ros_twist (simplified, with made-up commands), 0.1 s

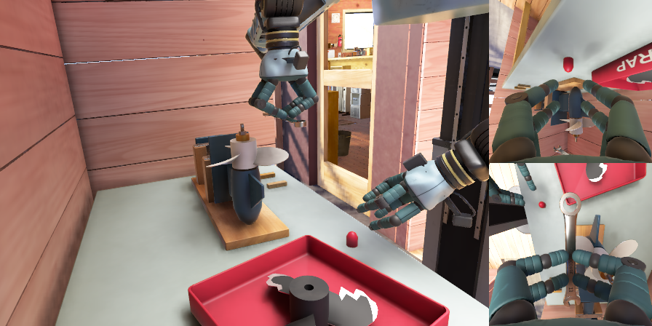R 355 -56 241, 1 0 -100, 100 -1 1, 3, tips 19 -9 108, 19 10 108, -19 10 109, -19 -10 108. L 235 62 83, 55 -58 -61, 73 69 0, 34, tips 18 25 131, 19 -25 131, -19 -24 131, -19 25 131. Base. Camera 605 536 355, -26 -92 -29, -96 29 -7

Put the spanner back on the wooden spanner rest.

right_twist: {linear: {x: -0.139, y: -0.169, z: -0.042}, angular: {x: 0.00, y: 0.00, z: 0.07}}
right_gripper: {position: 0.000}
right_thumb: {thumb_x: 0.000, thumb_y: 0.000, thumb_z: 0.000}
right_index: {index_x: 0.000, index_y: 0.000, index_z: 0.000}
right_middle: {middle_x: 0.000, middle_y: 0.000, middle_z: 0.000}
right_ring: {ring_x: 0.000, ring_y: 0.000, ring_z: 0.000}
left_twist: {linear: {x: 0.000, y: 0.000, z: 0.000}, angular: {x: 0.00, y: 0.00, z: 0.00}}
left_gripper: {position: 0.034}
left_thumb: {thumb_x: 0.000, thumb_y: 0.000, thumb_z: 0.000}
left_index: {index_x: 0.000, index_y: 0.000, index_z: 0.000}
left_middle: {middle_x: 0.000, middle_y: 0.000, middle_z: 0.000}
left_ring: {ring_x: 0.000, ring_y: 0.000, ring_z: 0.000}
cmd_vel: {linear: {x: 0.000, y: 0.000}, angular: {z: 0.00}}
